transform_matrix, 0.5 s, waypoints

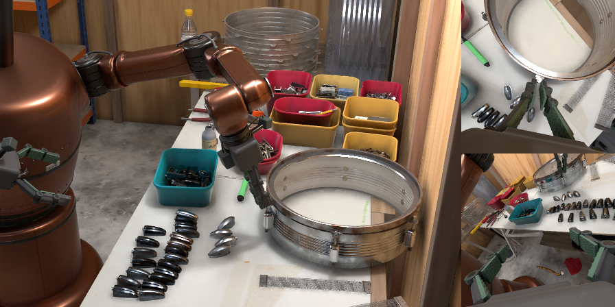R 534 -6 148, 8 87 -48, 95 -22 -23, 138. L 824 359 119, 7 34 -94, 98 -20 0, 9. Camera 1869 -443 941, -73 50 -47, 56 83 0
right matrix: 0.308 0.948 0.083 0.534 0.436 -0.218 0.873 -0.006 0.846 -0.233 -0.481 0.148; gripper: 0.138
left matrix: 0.186 0.980 0.071 0.824 0.921 -0.199 0.336 0.359 0.343 0.003 -0.939 0.119; gripper: 0.009

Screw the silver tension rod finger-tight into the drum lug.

right matrix: 0.308 0.948 0.083 0.534 0.437 -0.218 0.872 -0.006 0.845 -0.232 -0.482 0.148
left matrix: 0.824 0.482 0.299 0.814 0.452 -0.876 0.167 0.368 0.342 -0.002 -0.940 0.120; gripper: 0.000
